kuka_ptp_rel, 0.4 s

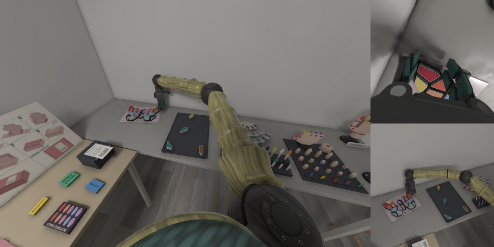R joints 96 40 74 52 -79 -83 -45, 969 -472 831, 0 0 -100, -83 56 0, 64. Torso joints 529. Base. Head -39 39. Camera 118 -55 1389, 61 -49 -62, -62 -78 0

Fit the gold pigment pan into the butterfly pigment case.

PTP_REL {A1 1.33, A2 0.47, A3 -0.50, A4 0.84, A5 0.26, A6 -0.96, A7 0.77}
